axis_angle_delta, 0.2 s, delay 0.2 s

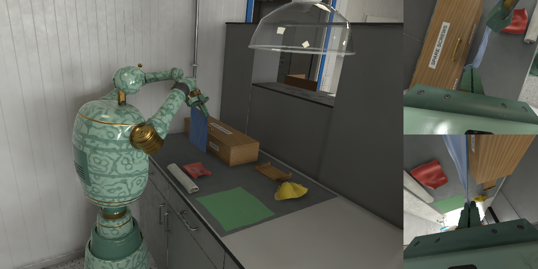R 558 -79 1191, 12 -64 -76, 98 -6 21, 2. L 612 147 1196, 17 -45 -87, -97 10 -24, 2. Base. Camera -532 -1219 1644, 64 69 -34, 74 -67 5

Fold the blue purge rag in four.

right position: 0.0 0.0 0.0; rotation: -0.55 -0.13 0.82 0.1; gripper: 0.0
left position: 0.0 0.0 0.0; rotation: 0.02 -1.00 0.07 0.1; gripper: 0.0
base: 0.0 0.0 0.0
